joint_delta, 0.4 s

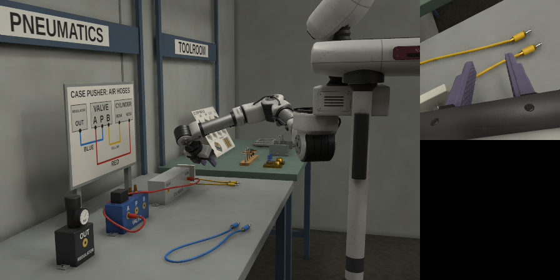R joints 66 105 -108 91 -116 105 128, 703 -386 105, -21 -76 -61, -96 27 -1, 40. Torso joints 628. Base. Camera 131 1395 468, 30 -94 -14, -95 -30 -1

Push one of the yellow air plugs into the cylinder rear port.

R436513437366631527577500 B500500500
